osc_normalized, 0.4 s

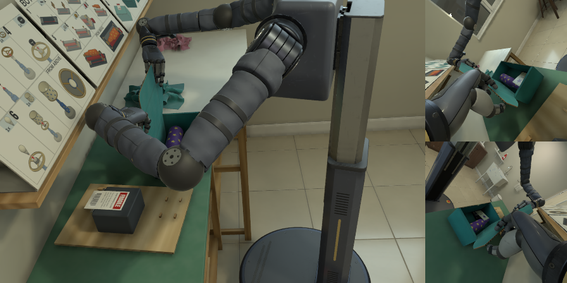R 584 -128 211, -2 33 -95, -69 68 25, 25, tips 15 19 125, 15 74 126, 6 43 75, -10 41 66, -21 39 59. L 478 212 211, 16 -28 -95, 18 95 -25, 25, tips 15 -19 125, 15 -74 126, 6 -44 74, -10 -40 66, -21 -39 60. Base. Camera -121 1063 881, 32 -75 -58, -94 -33 -9

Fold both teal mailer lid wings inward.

[-0.032, 0.016, -0.054, 0.066, 0.056, -0.315, 0.48, 0.000, 0.000, 0.000, 0.000, 0.000, 0.000, 0.000, 0.000, 0.000, 0.000, 0.000, 0.000, 0.000, 0.000, 0.000, -0.016, -0.029, -0.051, -0.099, 0.012, 0.323, 0.48, 0.000, 0.000, 0.000, 0.000, 0.000, 0.000, 0.000, 0.000, 0.000, 0.000, 0.000, 0.000, 0.000, 0.000, 0.000, 0.000, 0.000, 0.000]
